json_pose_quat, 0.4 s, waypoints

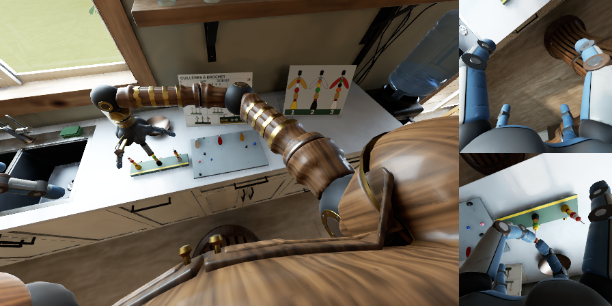R 594 217 158, -1 0 -100, 92 40 -1, 6, tips 0 -13 163, 130 0 170, 1 13 162, -130 0 169. L 265 360 484, 0 0 -100, 15 -99 0, 195, tips 0 110 179, 110 0 179, 0 -110 179, -110 0 179. Base. Camera 102 -17 749, 52 -17 -84, -30 -95 0
{"right": {"position": [0.594, 0.217, 0.158], "rotation": [0.002, -0.546, -0.838, 0.003], "gripper": 0.006, "thumb": [0.000, -0.013, 0.163], "index": [0.130, 0.000, 0.170], "middle": [0.001, 0.013, 0.162], "ring": [-0.130, 0.000, 0.169]}, "left": {"position": [0.265, 0.360, 0.484], "rotation": [0.000, 0.997, 0.073, 0.000], "gripper": 0.195, "thumb": [0.000, 0.110, 0.179], "index": [0.110, 0.000, 0.179], "middle": [0.000, -0.110, 0.179], "ring": [-0.110, 0.000, 0.179]}, "base": [0.000, 0.000, 0.000]}

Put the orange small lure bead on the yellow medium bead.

{"right": {"position": [0.594, 0.217, 0.154], "gripper": 0.000, "thumb": [0.000, -0.011, 0.162], "middle": [0.001, 0.010, 0.161], "ring": [-0.131, 0.000, 0.169]}, "left": {"position": [0.265, 0.361, 0.484]}}
